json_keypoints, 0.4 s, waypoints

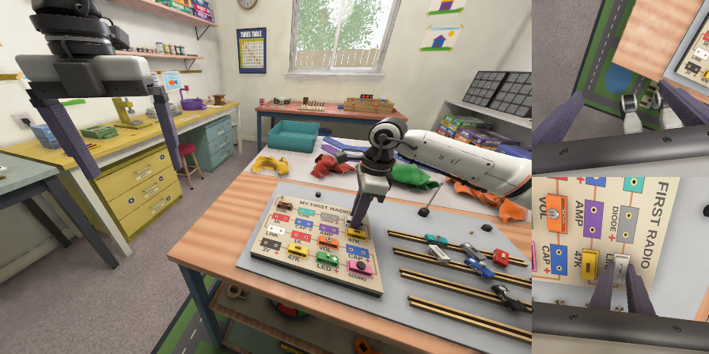R 467 -362 49, 1 0 -100, 85 -53 0, 19. L 485 148 277, 0 0 -100, 0 -100 0, 128. Base. Camera 155 -19 430, 83 -19 -53, -22 -97 0
{"right": {"points": [465.8, -361.8, 169.4, 449.9, -351.4, 49.3, 483.1, -372.0, 49.5]}, "left": {"points": [484.6, 148.1, 397.0, 485.0, 73.9, 277.1, 484.9, 221.9, 276.8]}, "base": [0.0, 0.0, 0.000]}

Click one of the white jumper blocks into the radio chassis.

{"right": {"points": [466.5, -362.0, 163.9, 458.1, -356.4, 43.9, 475.1, -367.0, 43.9]}, "left": {"points": [486.4, 146.7, 396.9, 486.6, 72.7, 276.9, 486.5, 220.7, 276.9]}}
